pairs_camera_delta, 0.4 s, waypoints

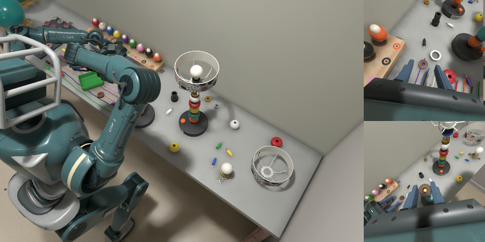R -185 -169 984, 67 17 72, 34 80 -50, 31. L -239 -237 1279, 65 62 44, -42 77 -47, 53. Base. Camera 1026, -1 -53 -85

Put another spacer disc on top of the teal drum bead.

R: position x=+1 y=+50 z=+81 grip=-6 | L: position x=+0 y=+0 z=+0 | base forward=+0 left=+0 turn_left=+0.0
